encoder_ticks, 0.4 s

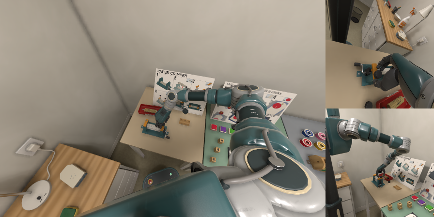R joints 59 47 -94 91 108 -57 -89, 414 -115 106, 1 0 -100, -46 89 -1, 34, tips 15 23 124, 23 71 125, 6 71 126, -10 40 66, -22 39 59. Torso joints 871. Base. Head -17 57. Camera 120 -25 779, 52 -15 -84, -29 -96 0
2724,2588,983,3081,3280,1399,1038,34,15,23,124,23,71,125,6,71,126,-10,40,66,-22,39,59,871,0,0,2048,1857,2700

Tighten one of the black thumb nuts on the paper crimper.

2785,2433,931,2964,3237,1094,641,34,15,22,124,23,71,126,6,71,126,-10,40,66,-22,39,59,871,0,0,2048,1857,2700
